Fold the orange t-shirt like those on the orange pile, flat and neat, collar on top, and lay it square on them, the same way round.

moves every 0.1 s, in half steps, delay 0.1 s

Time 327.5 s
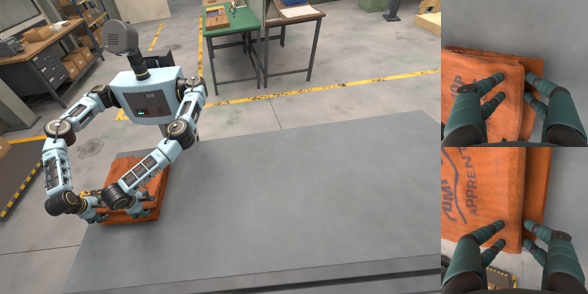C546 R348690356498594534502534406032t518476631i519524631m481524631r481476631e323618407 L395691358498594534506534406033t519525631i519476631m481476631r481524631e447627396

R501496495493500499500t500495500i500505500m500505500r500495500 L502496496493500499500t500504500i500495500m500496500r500505500
R501496495491500500500 L501496495491500500500
R501496495491500500500t500495500i500505500m500505500r500495500 L501496495491500500500t500505500i500495500m500495500r500505500
R501496495491500500500 L501496495491500500500
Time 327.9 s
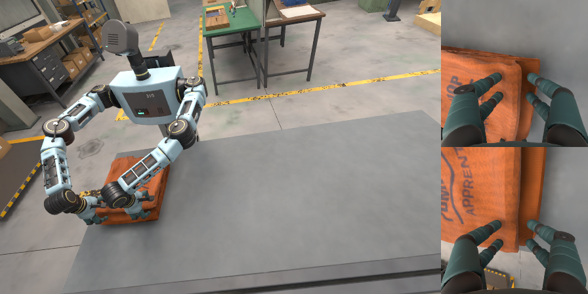C546 R349690355498595530502531405040t518472631i519528631m481528631r481472631e322618407 L395690357498595531506531405040t519528631i519472631m481472631r481528631e448627396

R501496495492500498500t500495500i500505500m500505500r500495500 L502496496491500500500t500505500i500495500m500494500r500505500
R501496495492500498500m500504500 L502496496493500499500
R502494496493500499500t500495500i500506500m500506500r500494500 L504494495493500499500t500505500i500494500m500495500r500505500
R501494495491500500500r500496500 L501494495493500499500i500496500m500496500r500504500
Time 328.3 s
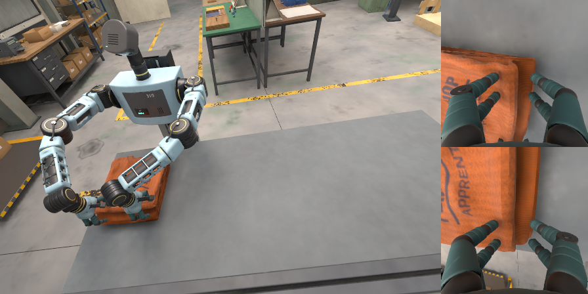C546 R349690353499597526502526403051t518466631i519534631m481534631r481466631e320616408 L395690356498597526506526404052t519534631i519466631m481466631r481534631e450626395

R501494495491500500500t500495500i500506500m500506500r500494500 L501494495491500500500t500505500i500495500m500495500r500506500
R501494495491500500500m500504500r500496500 L501496495491500500500i500496500
R501494495493500499500t500495500i500505500m500505500r500494500 L501496495491500500500t500505500i500494500m500494500r500506500
R501494495492500498500r500496500 L503496494493500499500
